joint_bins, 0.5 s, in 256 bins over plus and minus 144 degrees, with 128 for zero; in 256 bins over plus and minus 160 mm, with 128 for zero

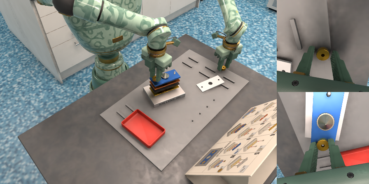R joints 114 6 -124 79 139 -76 162, 505 -27 1015, 0 0 -100, 98 18 0, 22. L joints 84 46 -98 73 111 -86 45, 544 344 906, 1 1 -100, 15 99 1, 34. Torso joints 370. Base. Camera 1038 -434 1668, -57 35 -74, 54 84 -2

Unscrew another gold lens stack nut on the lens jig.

122 131 137 128 122 120 89 32 130 129 128 130 130 125 129 78 129 128 128 128
